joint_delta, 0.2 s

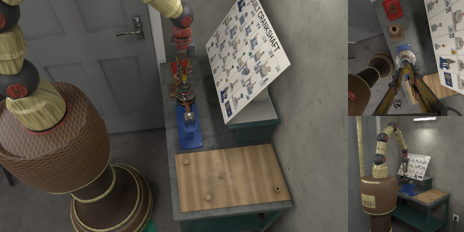R joints 1 16 32 92 0 40 121, 586 -7 305, -1 -1 -100, 85 -53 -1, 18. Torso joints 375. Base. Camera 302 -709 1096, 17 55 -82, 92 -39 -7

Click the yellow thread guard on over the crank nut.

R494506503497507492501494 B500500500
